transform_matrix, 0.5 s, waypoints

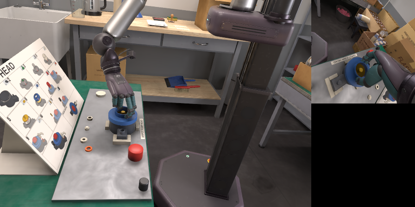R 391 319 87, 1 0 -100, -79 62 0, 51, tips 15 13 124, 24 80 125, 6 79 125, -10 40 62, -21 40 56. Camera 198 975 512, 11 -87 -49, -97 -19 12
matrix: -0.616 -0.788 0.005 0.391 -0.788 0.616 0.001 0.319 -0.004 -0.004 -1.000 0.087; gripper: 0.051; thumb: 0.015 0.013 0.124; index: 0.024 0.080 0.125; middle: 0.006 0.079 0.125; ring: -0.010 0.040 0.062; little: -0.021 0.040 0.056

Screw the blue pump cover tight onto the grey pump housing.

matrix: -0.998 -0.061 -0.004 0.389 -0.061 0.998 -0.001 0.319 0.005 -0.001 -1.000 0.086; gripper: 0.036; thumb: 0.016 0.028 0.122; index: 0.023 0.072 0.124; middle: 0.006 0.071 0.123; ring: -0.010 0.041 0.057; little: -0.021 0.041 0.052
